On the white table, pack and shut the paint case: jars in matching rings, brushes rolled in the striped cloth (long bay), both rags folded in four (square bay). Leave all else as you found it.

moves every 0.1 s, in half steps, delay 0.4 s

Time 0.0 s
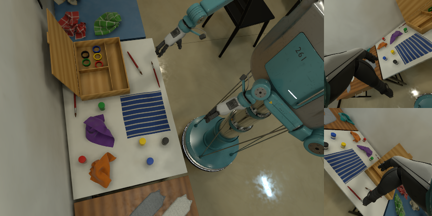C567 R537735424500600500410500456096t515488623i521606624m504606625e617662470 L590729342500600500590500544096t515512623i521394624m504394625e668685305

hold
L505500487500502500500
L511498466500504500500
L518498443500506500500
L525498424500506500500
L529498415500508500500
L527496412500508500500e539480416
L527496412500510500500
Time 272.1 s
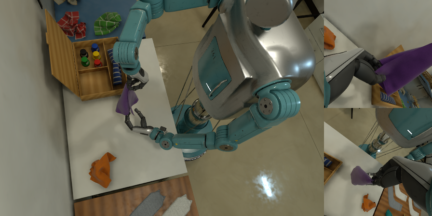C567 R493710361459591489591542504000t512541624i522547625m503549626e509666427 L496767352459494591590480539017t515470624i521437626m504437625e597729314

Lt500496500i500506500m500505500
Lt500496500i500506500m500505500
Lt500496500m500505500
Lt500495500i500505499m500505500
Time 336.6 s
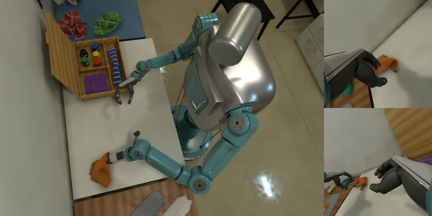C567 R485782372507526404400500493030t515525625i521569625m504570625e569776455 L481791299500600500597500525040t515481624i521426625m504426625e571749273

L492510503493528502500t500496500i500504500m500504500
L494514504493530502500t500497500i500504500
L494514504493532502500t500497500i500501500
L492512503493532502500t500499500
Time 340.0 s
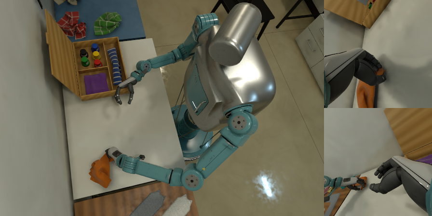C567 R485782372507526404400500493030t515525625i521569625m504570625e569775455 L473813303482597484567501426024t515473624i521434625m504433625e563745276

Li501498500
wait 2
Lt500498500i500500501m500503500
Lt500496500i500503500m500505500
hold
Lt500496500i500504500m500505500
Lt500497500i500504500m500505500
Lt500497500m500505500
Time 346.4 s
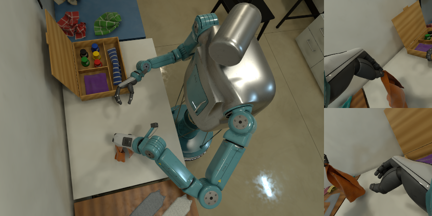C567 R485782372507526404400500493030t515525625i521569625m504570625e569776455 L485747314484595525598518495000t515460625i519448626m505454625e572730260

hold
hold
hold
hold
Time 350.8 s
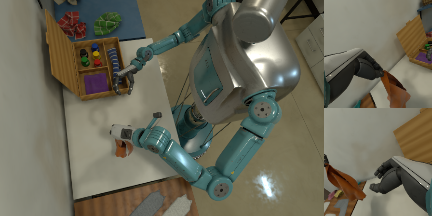C567 R485752372507526404400500492030t515525625i521569625m504570625e565743461 L485717314484595525598517494000t515460625i519448626m505454625e574706267

hold
hold
hold
hold
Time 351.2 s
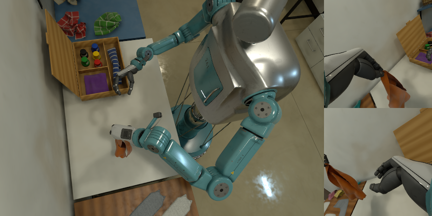C567 R485752372507526404400500492030t515525625i521569625m504570625e565743461 L485717314484595525598517494000t515460625i519448626m505454625e574706267

hold
hold
hold
hold
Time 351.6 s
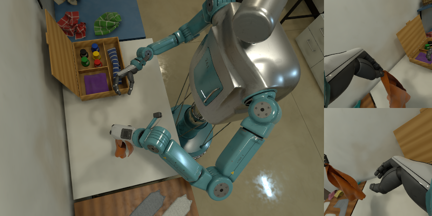C567 R485752372507526404400500492030t515525625i521569625m504570625e565743461 L485717314484595525598517494000t515460625i519448626m505454625e574706267

hold
hold
R503502499497502501500t500503500i500499500m500499500 L503500508498496499500
R506504496496506500500t500507498i500497499m500498499 L507498516498488499500
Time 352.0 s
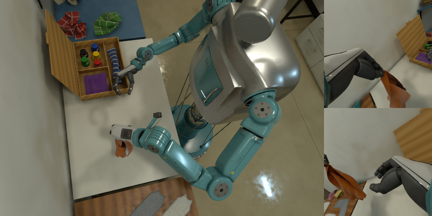C567 R485752372507526404400500492030t515525625i521569625m504570625e565743461 L485717314484595525598517494000t515460625i519448626m505454625e574706267

R511506494494508500500t500503500i500499500m500499500 L509496521500482500500
R514506492491512501500t500499500i500499500m500499500 L510496523500480500500
R514508491491512501500 L511496528500478500500
R514508491491512501500m500499500 L512496530500478500500
R514508491491512501500 L512496530500478500500
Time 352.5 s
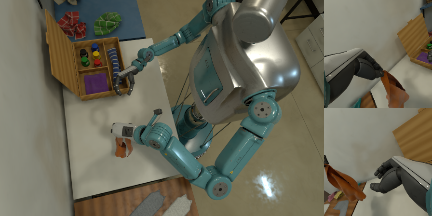C567 R486752371503523403400500497024t515529624i521567625m504568625e567743460 L486716317482596523598517503000t515460625i519448626m505454625e573707268

R514508491491512501500 L511498528500478500500
R514508491491512501500 L511498528500476500500
R514508491491512501500 L511496528500476500500
R514508492491512501500 L511496528500478500500
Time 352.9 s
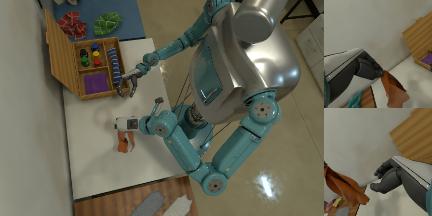C567 R489754369494516402400499506026t515526624i521567625m504568625e574745457 L489716323479596520597517519000t515460625i519448626m505455625e569709272

R514508491491512501500 L511498528498478499500
R514508491491512501500 L512498530498478499500
R514508491491512501500 L511496528500478500500
R511506494491510501500 L508498523500482500500
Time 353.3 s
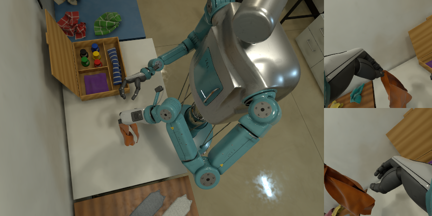C567 R491755367485510402401499515026t515526624i521567625m504567625e579746455 L491715329475596517592518535000t515460625i519448626m505455625e564711278

R508504495 L506498517500488500500
R503502497498502499500 L503500510500494500500
hold
hold
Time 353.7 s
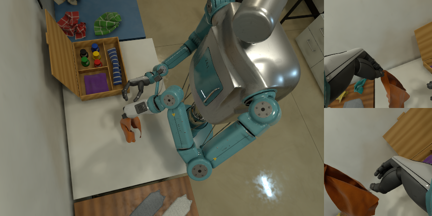C567 R493756366478504403402500522026t515526624i521567625m504567625e579746456 L493715334473596513586518547000t515460625i519448626m505455625e559712285

hold
L500500500
hold
hold
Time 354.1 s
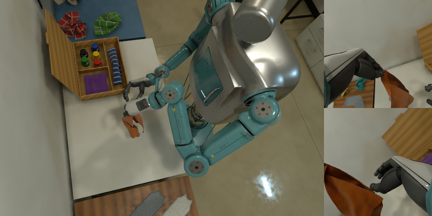C567 R494756365477503403403500523026t515526624i521567625m504567625e579746455 L493715335473596512585518549000t515460625i519448626m505455625e558712287

hold
hold
hold
hold
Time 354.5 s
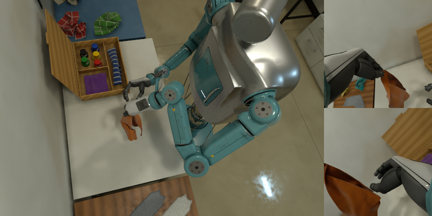C567 R494756365477503403403500523026t515526624i521567625m504567625e579746455 L493715335473596512585518549000t515460625i519448626m505455625e558712287

hold
hold
hold
hold
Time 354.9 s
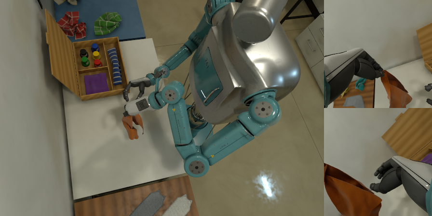C567 R494756365477503403403500523026t515526624i521567625m504567625e579746455 L493715335473596512585518549000t515460625i519448626m505455625e558712287

hold
hold
hold
hold
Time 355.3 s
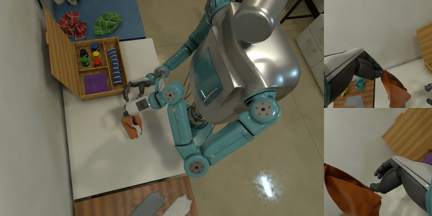C567 R494756365477503403403500523026t515526624i521567625m504567625e579746455 L493715335473596512585518549000t515460625i519448626m505455625e558712287

hold
hold
hold
hold
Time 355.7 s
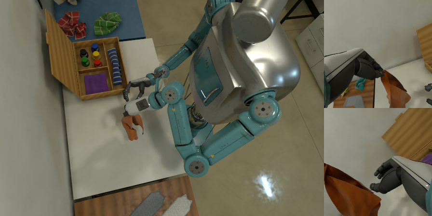C567 R494756365477503403403500523026t515526624i521567625m504567625e579746455 L493715335473596512585518549000t515460625i519448626m505455625e558712287

hold
hold
hold
hold
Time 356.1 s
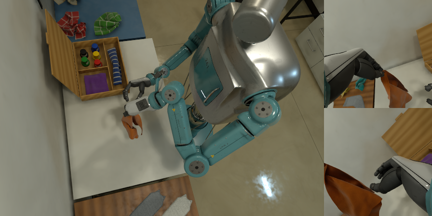C567 R494756365477503403403500523026t515526624i521567625m504567625e579746455 L493715335473596512585518549000t515460625i519448626m505455625e558712287

hold
hold
hold
hold
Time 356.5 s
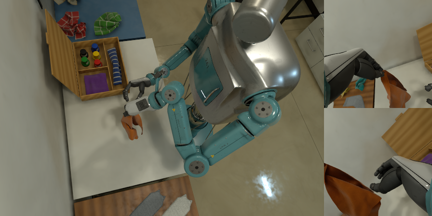C567 R494756365477503403403500523026t515526624i521567625m504567625e579746455 L493715335473596512585518549000t515460625i519448626m505455625e558712287

hold
hold
hold
hold
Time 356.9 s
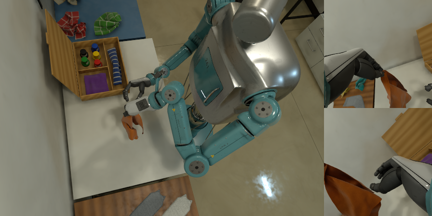C567 R494756365477503403403500523026t515526624i521567625m504567625e579746455 L493715335473596512585518549000t515460625i519448626m505455625e558712287

hold
hold
R497498490497496501500
R496498483493490502500
R492496476491486501500
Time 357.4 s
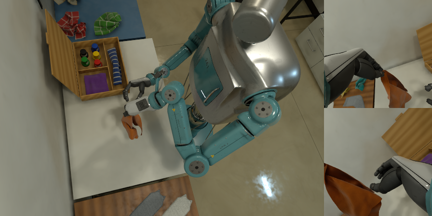C567 R494756365477503403403500523026t515526624i521567625m504567625e579746455 L493715335473596512585518549000t515460625i519448626m505455625e558712287

R491496473489482500500
R490496470489480502500
R489498472489482502500
R489498472491484501500
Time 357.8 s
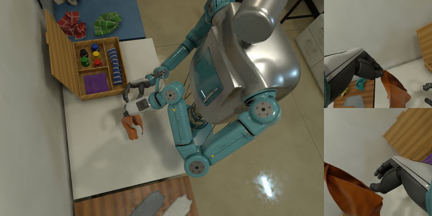C567 R493756362483499402402500517026t515526624i521567625m504567625e569744459 L493715335473596512585518549000t515460625i519448626m505455625e558712287

R490496470494488500500
R490496470496492500500
R488498470
R486500469
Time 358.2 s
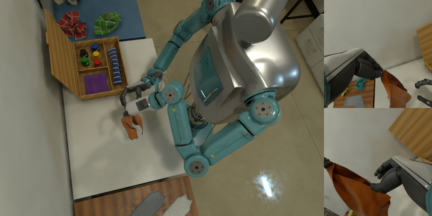C567 R492755356496491400400500504026t515526624i521567625m504567625e552739460 L493715335473596512585518549000t515460625i519448626m505455625e558712287

R486500469
R485502471
R483502472
R486502475
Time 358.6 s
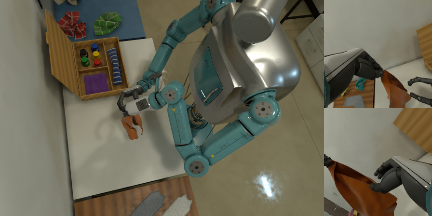C567 R489754350499489401400500501026t515526624i521567625m504567625e547738455 L493715335473596512585518549000t515460625i519448626m505455625e558712287

R491502484
R497500492
R499500497
hold
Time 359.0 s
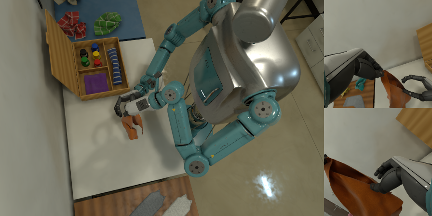C567 R486755344499489401400500501026t515526624i521567625m504567625e544737448 L493715335473596512585518549000t515460625i519448626m505455625e558712287

hold
hold
hold
hold
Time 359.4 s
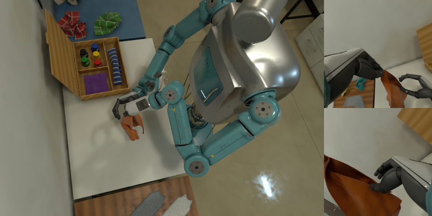C567 R486755343499489401400500501026t515526624i521567625m504567625e544737447 L493715335473596512585518549000t515460625i519448626m505455625e558712287

hold
hold
hold
hold
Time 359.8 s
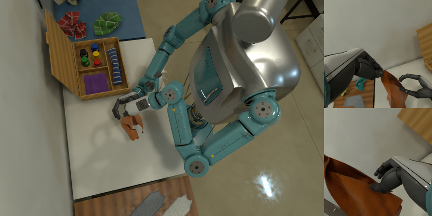C567 R486755343499489401400500501026t515526624i521567625m504567625e544737447 L493715335473596512585518549000t515460625i519448626m505455625e558712287

hold
hold
hold
hold
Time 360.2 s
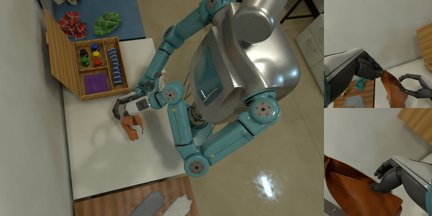C567 R486755343499489401400500501026t515526624i521567625m504567625e544737447 L493715335473596512585518549000t515460625i519448626m505455625e558712287

hold
hold
hold
R498488499
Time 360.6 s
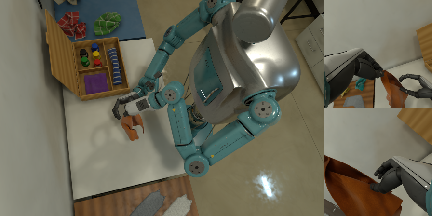C567 R486755343499489401400500501026t515526624i521567625m504567625e544737447 L493715335473596512585518549000t515460625i519448626m505455625e558712287

R496476499
R495470496
R496470494
R497470492
R497474490
R500484494
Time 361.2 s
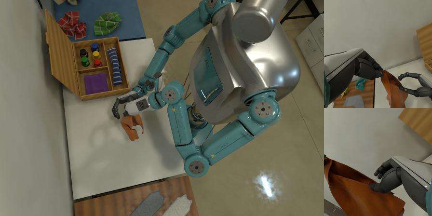C567 R485750342499489401400500501026t515526624i521567625m504567625e544738448 L493715335473596512585518549000t515460625i519448626m505455625e558712287

R501494498501500498500
hold
hold
hold
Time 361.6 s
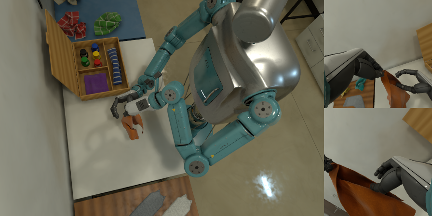C567 R484746341499489401400500501026t515526624i521567625m504567625e546739447 L493715335473596512585518549000t515460625i519448626m505455625e558712287

hold
hold
hold
hold
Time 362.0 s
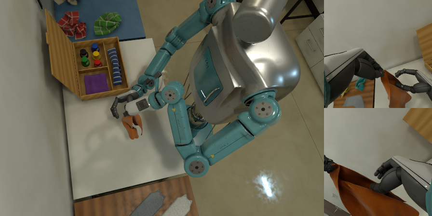C567 R484745341499490401400500501026t515526624i521567625m504567625e547739447 L493715335473596512585518549000t515460625i519448626m505455625e558712287

hold
hold
hold
hold
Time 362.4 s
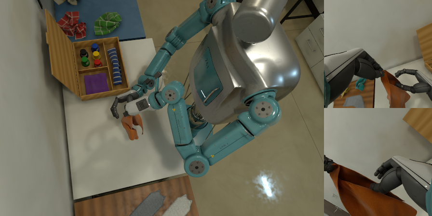C567 R484746341499490401400500501026t515526624i521567625m504567625e547739447 L493715335473596512585518549000t515460625i519448626m505455625e558712287

hold
hold
hold
hold
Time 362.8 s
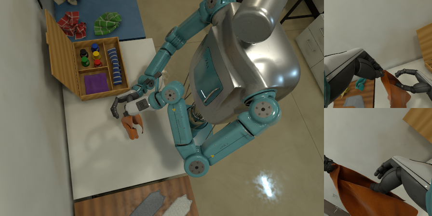C567 R484746341499490401400500501026t515526624i521567625m504567625e547739447 L493715335473596512585518549000t515460625i519448626m505455625e558712287

hold
hold
hold
hold
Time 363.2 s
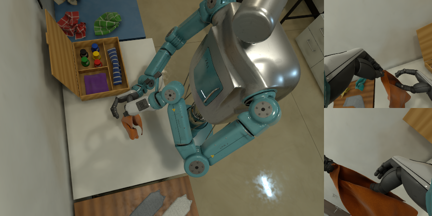C567 R484746341499490401400500501026t515526624i521567625m504567625e547739447 L493715335473596512585518549000t515460625i519448626m505455625e558712287

hold
hold
hold
hold
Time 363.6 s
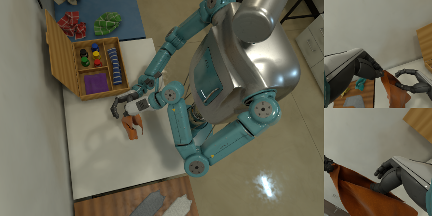C567 R484746341499490401400500501026t515526624i521567625m504567625e547739447 L493715335473596512585518549000t515460625i519448626m505455625e558712287

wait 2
R500508500t500504500i500496500m500496500
R500514500t500505500m500495500
R500522500i500496500m500495500
R501526498t500502500i500499500m500499500
R503530499t501507498i500495499m500498499
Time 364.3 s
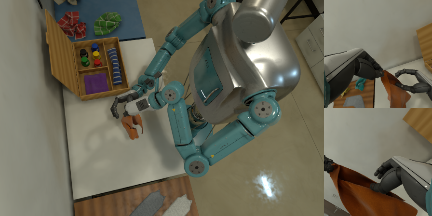C567 R484746341499490401400500501026t515526624i521567625m504567625e546739447 L493715335473596512585518549000t515460625i519448626m505455625e558712287

R503528499501500503500t500501500i500499500m500499500
R500528500t500507498i500496499m500497499
R500528500t499498501i500501501m500499501
R500528500t500502500i500498500m500499500
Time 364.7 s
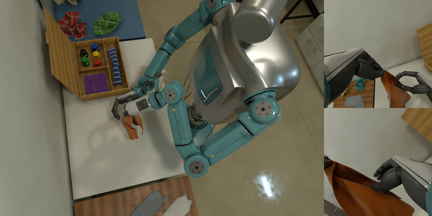C567 R485751341499490401400500501017t515531624i521563625m504563625e544738446 L493715335473596512585518549000t515460625i519448626m505455625e558712287

R501528498t500497501i500501501m500501501
R500528500
R500528500
R500522500
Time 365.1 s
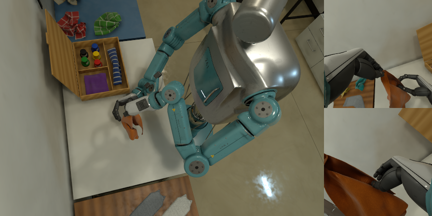C567 R485756341499490401400499501011t515535624i521561625m504561625e543737444 L493715335473596512585518549000t515460625i519448626m505455625e558712287

R500516500
hold
hold
hold
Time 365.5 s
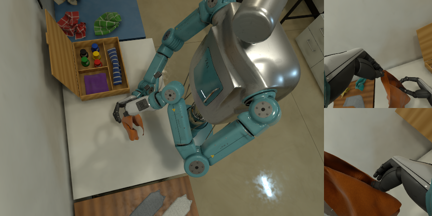C567 R485763341499490401400499501013t515533624i521561626m504561626e542737441 L493715335473596512585518549000t515460625i519448626m505455625e558712287

hold
hold
R502508501
R502514501
R501516498499500497500
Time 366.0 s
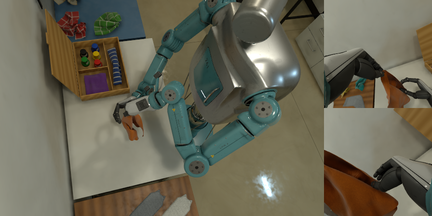C567 R485764341499490401400499501013t515533624i521561626m504561626e542736440 L493715335473596512585518549000t515460625i519448626m505455625e558712287

R500514500
hold
hold
hold
hold
